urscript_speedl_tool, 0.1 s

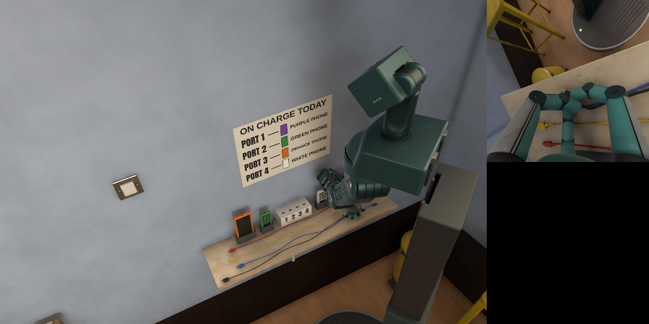R 368 1278 1047, 35 91 -21, -78 41 47, 12, tips 0 13 125, 11 7 137, -14 8 139. Base. Camera 1285, -8 65 76, 99 12 0

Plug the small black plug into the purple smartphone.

speedl(in_tool([0.000, 0.000, 0.000, 0.00, 0.00, 0.00]), a=5)
rq_move(237)
set_thumb([0.000, 0.000, 0.000])
set_index([0.000, 0.000, 0.000])
set_middle([0.003, -0.006, -0.012])
set_base([0.000, 0.000, 0.00])
